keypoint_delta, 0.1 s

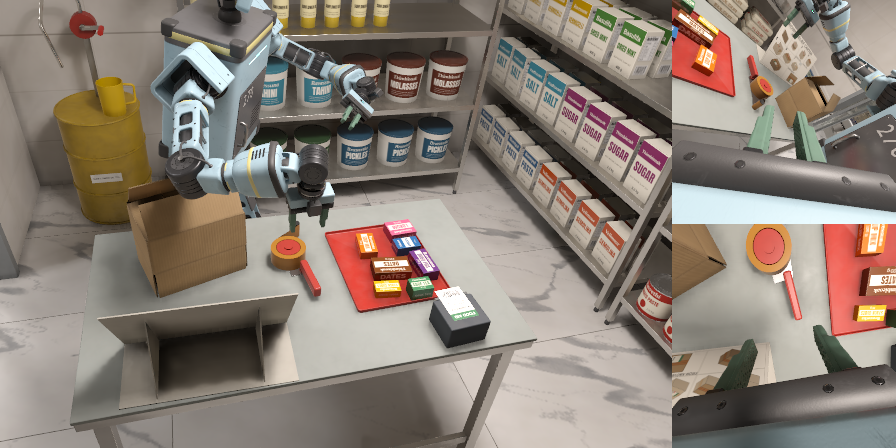R -19 855 1090, -4 98 17, 95 -2 33, 70. L 95 847 1654, -34 20 -92, -78 -61 15, 25. Base. Camera 1124, 4 61 79, 100 -6 0

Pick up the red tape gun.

R499499501500501500500500500 L499500501500500500500500500 B511497523
